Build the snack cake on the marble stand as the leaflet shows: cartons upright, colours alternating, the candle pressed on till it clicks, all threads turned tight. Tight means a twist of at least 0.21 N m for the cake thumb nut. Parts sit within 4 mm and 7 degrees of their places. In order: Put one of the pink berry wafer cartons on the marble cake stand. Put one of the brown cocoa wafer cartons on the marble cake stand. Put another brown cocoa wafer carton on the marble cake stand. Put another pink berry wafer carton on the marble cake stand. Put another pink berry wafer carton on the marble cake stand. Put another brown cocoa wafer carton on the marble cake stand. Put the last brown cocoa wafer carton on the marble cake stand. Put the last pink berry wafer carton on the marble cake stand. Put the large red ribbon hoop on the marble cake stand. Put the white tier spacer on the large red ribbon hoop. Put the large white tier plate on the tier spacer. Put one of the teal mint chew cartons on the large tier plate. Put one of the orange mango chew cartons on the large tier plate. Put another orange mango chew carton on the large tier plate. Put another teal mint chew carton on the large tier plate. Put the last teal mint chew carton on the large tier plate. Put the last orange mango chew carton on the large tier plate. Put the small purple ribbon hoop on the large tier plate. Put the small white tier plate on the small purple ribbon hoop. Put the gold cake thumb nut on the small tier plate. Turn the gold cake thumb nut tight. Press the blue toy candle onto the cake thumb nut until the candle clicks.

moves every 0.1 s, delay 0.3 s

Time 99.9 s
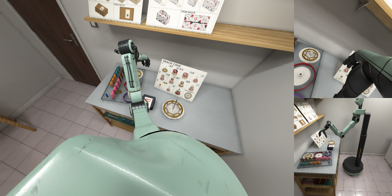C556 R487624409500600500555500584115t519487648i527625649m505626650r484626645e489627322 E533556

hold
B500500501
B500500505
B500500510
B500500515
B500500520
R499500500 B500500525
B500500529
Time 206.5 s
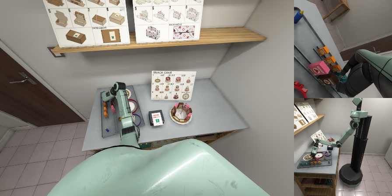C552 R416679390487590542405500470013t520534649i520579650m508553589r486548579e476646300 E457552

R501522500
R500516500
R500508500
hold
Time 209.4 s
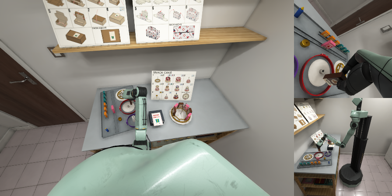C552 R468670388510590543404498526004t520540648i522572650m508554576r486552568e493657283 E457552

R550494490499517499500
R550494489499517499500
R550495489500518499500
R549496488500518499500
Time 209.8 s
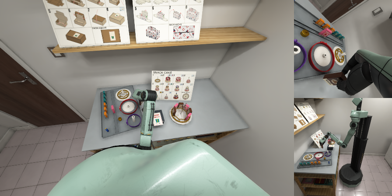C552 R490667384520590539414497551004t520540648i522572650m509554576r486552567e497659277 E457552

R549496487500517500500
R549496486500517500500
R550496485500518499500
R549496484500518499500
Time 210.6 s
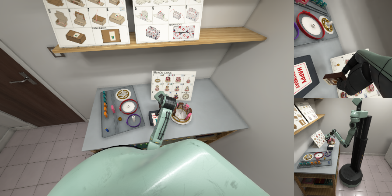C552 R535663371536590524451496587004t519540648i522572650m509554576r486552567e504660270 E457552

R547499480500517499500
R546500479500516499500
R543501479500516499500
R537504482500514499500
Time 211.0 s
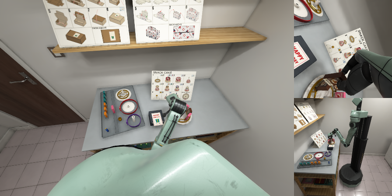C552 R556662363541590513476497597004t519540648i522572650m509554576r486552567e508660269 E457552

R529507485499511499500
R516505491499506499500t502510497
hold
R500500500
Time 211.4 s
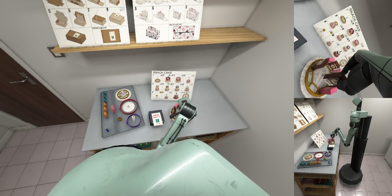C552 R575662354543590504499496600004t519540648i522572650m509554576r486552567e511660267 E457552

hold
R500503500
R499517499501501499500
R499532498501502499500
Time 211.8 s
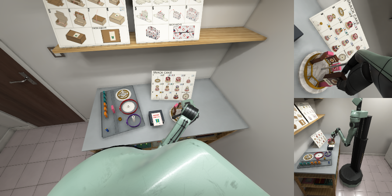C552 R579664351544590501504497600004t520540648i522572650m509554576r486552567e512660267 E457552

R499536498
R499533499
R500527500
R500520500
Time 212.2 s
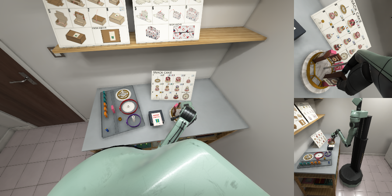C552 R579671351544590501506496600004t520540648i522572650m509554576r486552567e508661263 E457552

R499514500
R499511500
hold
R500501500
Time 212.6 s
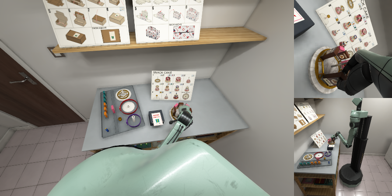C552 R579683351545590501506496600004t520540648i522572650m509554576r486552567e505662259 E457552

hold
hold
Rt501505499i500495499
Rt500499500i500499500
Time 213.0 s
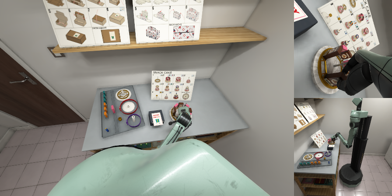C552 R579686351545589501506496600004t519540648i521573650m509554576r486552567e504663258 E457552

Ri500501500
hold
Rt500499500i500501500
Ri500501500
Rt501496500i500504500
hold
Rt500497500m500499503r500498503
Ri499501500m500499507r500497507
Rm500500507r500497508
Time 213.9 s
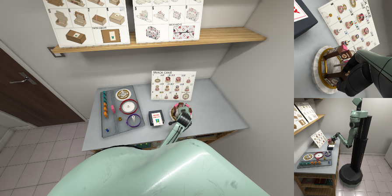C552 R579686351545589501506496600010t520536648i521577650m509554576r486552567e504663258 E457552

Rt500499500m499501505r500499507
Rm499501504r500499505
Rr500500503
Rm500500503r500500502
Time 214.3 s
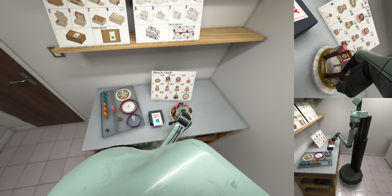C552 R579686351545589501506496600012t520534648i521578650m509553583r486549575e504663258 E457552

R500492500
R500477500m500500502
R489470502500496500500m500499502
R471475504500490500500
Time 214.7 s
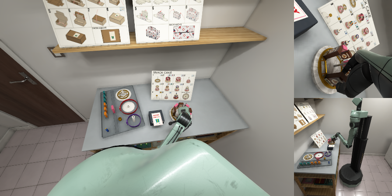C552 R579686351545590501506496600013t520534648i521578650m508554587r486549579e504663258 E457552

R458482505499485500500
R452488506499483500500m500500501
R451493507499483501500
R451496507499482501500
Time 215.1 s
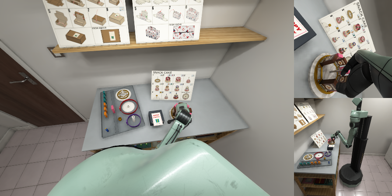C552 R571675352545589506496496600013t520534648i521578650m508553589r486549580e504662259 E457552

R451498507499482501500
R451498507500483501500
R451499506500482501500
R451499506499482501500
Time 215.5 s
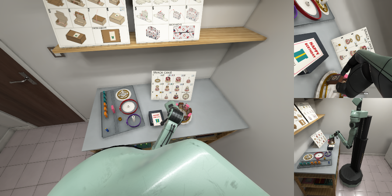C552 R549671356542589516469497595013t520534648i521578650m508553590r486549580e500663257 E457552

R451500507499482501500
R451500508500482501500
R452501507500482501500
R451501507499482501500
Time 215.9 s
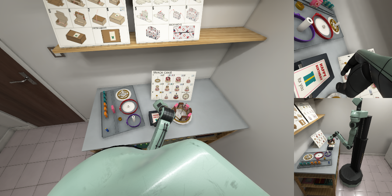C552 R527670359537589526446498584013t520534648i521578650m508553590r486549580e497664255 E457552

R451501507499482501500
R452501508500482501500
R451502508500482501500
R451503507500482501500
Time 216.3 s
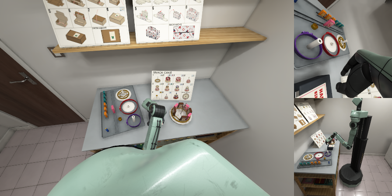C552 R506670362529590534425499566013t520534648i521578650m508553590r486549580e496664256 E457552

R451503507500482501500
R452503508499483501500
R452503508499482501500
R452503508500482500500
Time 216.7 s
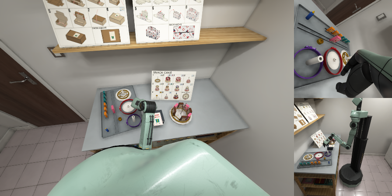C552 R484671366519590540410499544013t520534648i521578650m508553590r486549580e495663260 E457552

R451504508500482500500
R451505507500482501500
R452505508500482501500
R452505508500482501500
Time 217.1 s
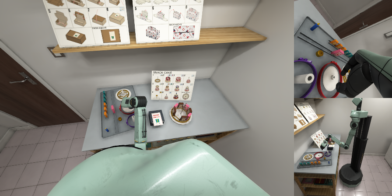C552 R462672369509590543402500519013t520534648i521578650m508553590r486549580e492662268 E457552

R452506508500482501500
R452507508500483501500
R456509507500485501500
R464511506500487500500
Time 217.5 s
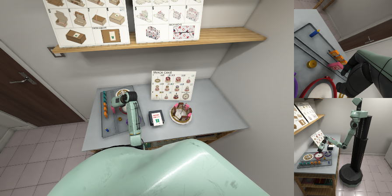C552 R440675373497590544400500492013t520534648i521578650m508553590r486549580e487659277 E457552

R475509504500490500500
R489504502
R498501500
hold
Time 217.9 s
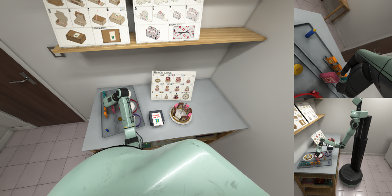C552 R423679376488590542404501471013t520534648i521578650m508553590r486549580e481654287 E457552

hold
hold
hold
R500501500
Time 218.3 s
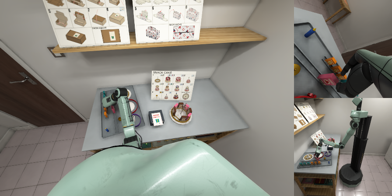C552 R421679376487590542405500469013t520534648i521578650m508553590r486549580e480654288 E457552

hold
hold
hold
R500511500
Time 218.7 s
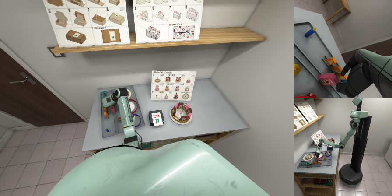C552 R421679376487590542405500469013t520534648i521578650m508553590r486549580e480654288 E457552

R500522500500500501500
R500521500
R500515500
R500509499
hold
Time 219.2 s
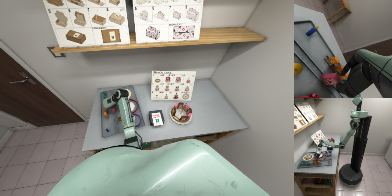C552 R421684376486590541405500469013t520534648i521578650m508553590r486549580e480654287 E457552

hold
hold
hold
hold
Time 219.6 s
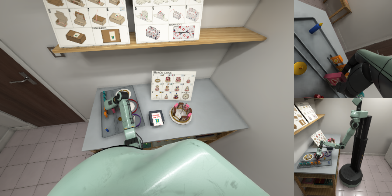C552 R421689376486590542405499469013t520534648i521578650m508553590r486549580e481655286 E457552

Rt500503500i500496500
Rt500504500i501495500
Ri501494500
Rt500503500i501494500
Rt500503500i500495500
Rt500501500i500498499
Rt500504499i500495498m500500498r500500498
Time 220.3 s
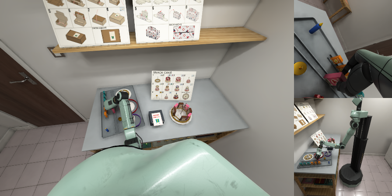C552 R421689376486590542405499469007t520537648i521574650m508553590r486549580e481655286 E457552

Rt501509498i502492497m500499496r500500496
R502493500500502500500t501510497i502491497
R506480499500504500500t501510497i502490497m500500496r500500496
R514475498500508500500i501490497m500500496r500500497
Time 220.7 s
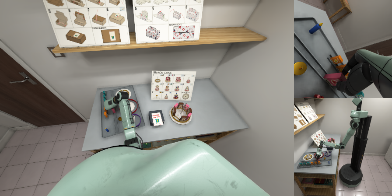C552 R421689376486590542405499469006t520537649i521571650m508553589r486549579e481655286 E457552

R524479496500513500500m500500496r500500497
R530484495500516500500m500500496r500501497
R531487496500517500500
R531490496500517500500m500500496r500501497
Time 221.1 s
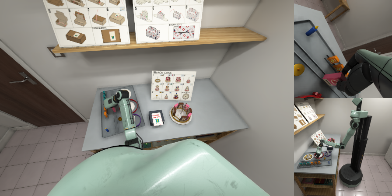C552 R425682375489590543403499475004t520539648i522571650m508553584r486549574e482655284 E457552

R531492496500518500500
R531492496500518500500m500501497r500501497
R531493496500517499500
R531493496500517499500
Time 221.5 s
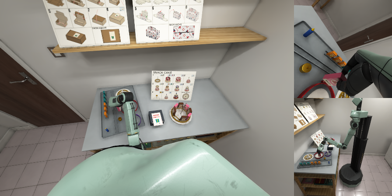C552 R439676373499590544400499500004t520538648i522570650m508553579r486550571e486659277 E457552

R531494496500517500500
R530495496500517500500
R531494497500518499500
R531494496500518499500
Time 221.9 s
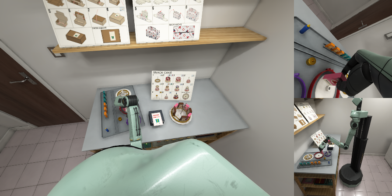C552 R453672372511590543404499527005t520538648i522570650m508554577r486551568e489661269 E457552

R531495496500517499500
R531495497500517499500
R531495497500517500500
R531495497500517500500
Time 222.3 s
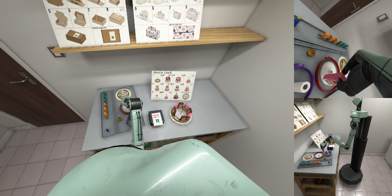C552 R467670370521590538415498552005t520538648i522570650m508554577r486551568e491662264 E457552

R531495496500518499500
R531496496500518499500
R532496497500517499500
R532496497500517499500
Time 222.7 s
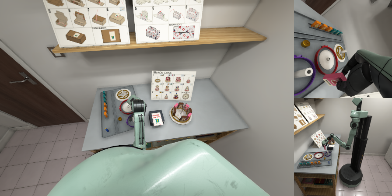C552 R482667368530590531431498572005t520538648i522570650m508554577r486551568e492663260 E457552

R531496497500517499500
R531497497500517499500
R532496498500518499500
R532496498500518500500
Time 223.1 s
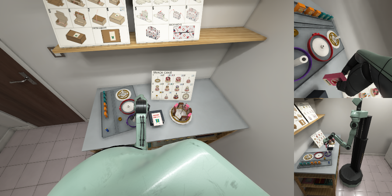C552 R497666366537590522453498588005t520538648i522570650m508554577r486551568e493663259 E457552

R531497497500517500500
R532497497500517499500
R532497497500517499500
R532497497500517499500
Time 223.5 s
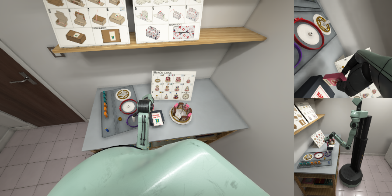C552 R511664364542590511478498598005t520538648i522570650m508554577r486551568e494663261 E457552

R532497497500517499500
R532498497500517499500
R532498498500518499500
R532498498500518499500
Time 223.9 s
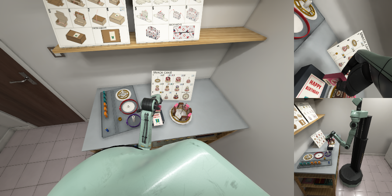C552 R525663362543590500505497600005t520538648i522570650m508554577r486551568e495662264 E457552

R532498497500517499500
R533499497500517499500
R533499497500517499500
R533499497500517499500
